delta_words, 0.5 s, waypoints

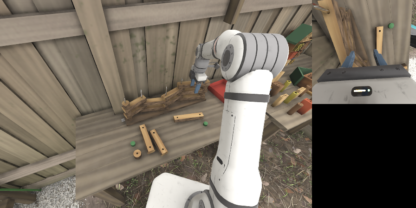R 230 522 603, 0 100 1, 14 1 -99, 58. Base. Head 16 48. Camera 713, 0 74 67, 100 0 0

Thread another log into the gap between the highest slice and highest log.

R left 19 down 134 near 92 ccw 1 E499500
